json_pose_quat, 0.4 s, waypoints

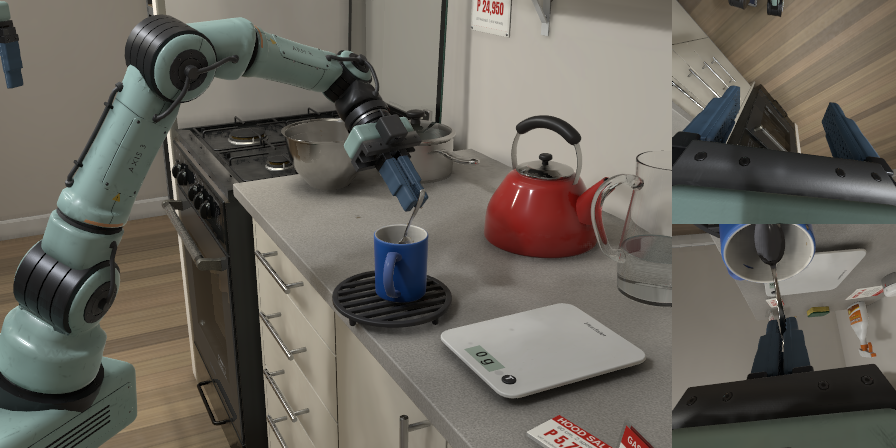R 225 -560 178, -44 -63 -64, 82 -57 0, 8. L 206 173 313, 0 0 -100, 0 100 0, 94. Camera -748 -862 545, 85 37 -37, 39 -92 -3
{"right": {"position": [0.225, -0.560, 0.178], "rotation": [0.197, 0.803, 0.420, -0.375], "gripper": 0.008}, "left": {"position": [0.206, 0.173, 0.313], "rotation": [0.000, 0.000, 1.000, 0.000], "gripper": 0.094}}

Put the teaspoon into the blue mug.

{"right": {"position": [0.229, -0.554, 0.142], "rotation": [0.197, 0.803, 0.420, -0.373], "gripper": 0.000}}
